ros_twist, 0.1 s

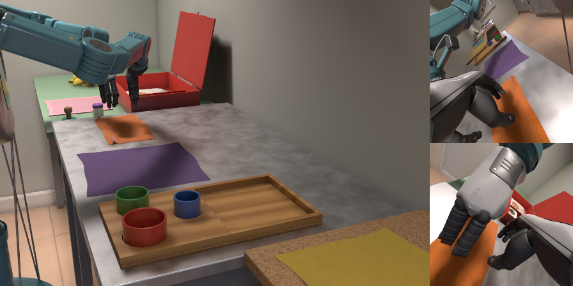R 532 29 98, 0 0 -100, 27 96 0, 46, tips 15 16 125, 21 78 126, 4 78 126. L 444 39 98, 0 0 -100, -7 100 0, 46, tips 15 -16 124, 21 -78 125, 4 -77 125. Base. Camera 35 -1470 498, 44 83 -34, 88 -47 0

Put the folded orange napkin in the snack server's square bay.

right_twist: {linear: {x: 0.006, y: -0.007, z: -0.123}, angular: {x: 0.00, y: 0.00, z: 0.00}}
right_gripper: {position: 0.046}
right_thumb: {thumb_x: 0.000, thumb_y: 0.000, thumb_z: 0.000}
right_index: {index_x: 0.000, index_y: 0.000, index_z: 0.000}
right_middle: {middle_x: 0.000, middle_y: 0.000, middle_z: 0.000}
left_twist: {linear: {x: -0.012, y: -0.004, z: -0.124}, angular: {x: 0.00, y: 0.00, z: 0.00}}
left_gripper: {position: 0.047}
left_thumb: {thumb_x: 0.000, thumb_y: 0.000, thumb_z: 0.000}
left_index: {index_x: 0.000, index_y: 0.000, index_z: 0.000}
left_middle: {middle_x: 0.000, middle_y: 0.000, middle_z: 0.000}
cmd_vel: {linear: {x: 0.000, y: 0.000}, angular: {z: 0.00}}
